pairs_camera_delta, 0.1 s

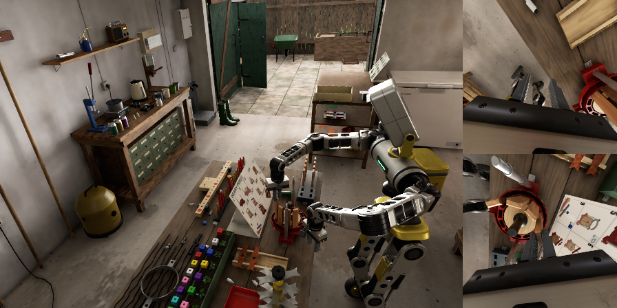R 238 230 1516, 7 86 51, -98 16 -14, 11. L 369 415 1316, 8 86 51, -43 -43 79, 38. Base. Camera 1966, -7 -86 -51

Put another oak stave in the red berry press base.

R: position x=-1 y=+12 z=+9 rotation rx=-0.2 ry=+0.8 rz=-0.3 grip=-11 | L: position x=+0 y=+0 z=+0 rotation rx=-0.1 ry=+0.0 rz=+0.0
